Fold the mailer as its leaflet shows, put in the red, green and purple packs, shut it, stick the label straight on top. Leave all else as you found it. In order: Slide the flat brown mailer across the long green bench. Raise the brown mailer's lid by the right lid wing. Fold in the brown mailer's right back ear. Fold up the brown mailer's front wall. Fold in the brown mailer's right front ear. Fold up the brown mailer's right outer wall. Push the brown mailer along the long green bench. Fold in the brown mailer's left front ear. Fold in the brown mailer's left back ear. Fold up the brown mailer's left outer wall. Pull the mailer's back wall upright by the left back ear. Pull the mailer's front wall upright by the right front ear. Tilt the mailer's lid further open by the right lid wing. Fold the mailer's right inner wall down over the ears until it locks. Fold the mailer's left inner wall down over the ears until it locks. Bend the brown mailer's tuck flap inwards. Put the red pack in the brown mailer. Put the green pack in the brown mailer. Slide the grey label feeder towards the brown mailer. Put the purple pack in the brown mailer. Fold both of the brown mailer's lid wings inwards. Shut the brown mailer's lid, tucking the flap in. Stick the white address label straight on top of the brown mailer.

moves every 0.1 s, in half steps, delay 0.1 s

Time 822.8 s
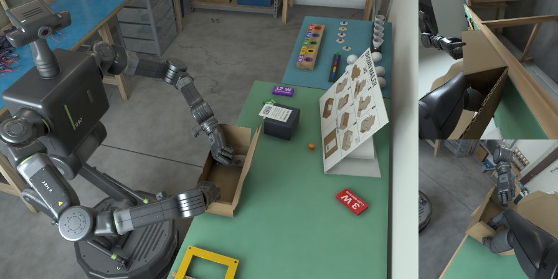C545 R477749416505600508529491595004t515537624i524556624m506556624r490544555l478541551e396707377 L506750463579556475530501595000t515460624i524447624m506447626r490457556l478458551e447718569

Lm500514492
hold
hold
Lm498511494
hold
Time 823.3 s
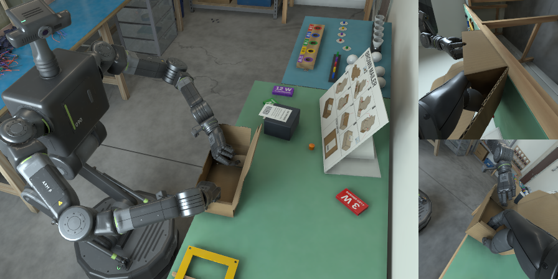C545 R477749416505600508529491595004t515537624i524556624m506556624r490544555l478541551e396707377 L506750463579556475530501595000t515460624i522447625m508448626r490457556l478458551e447718569

R492540496t502517494i498494498m499493497 Lt502484494i499505498m498507497
R493532498t500504499i500498500m500498500 Lt501496499i500501500m502502499
R496522498t500499500i500501500m500501500 Lt501501500i500499500m502500500
R496510498t500499500i500501500m500501500 Lt500501500i500499500m502499500
R497500497t500498500i500502500m500502500 Lt500501500i500498500m501498500
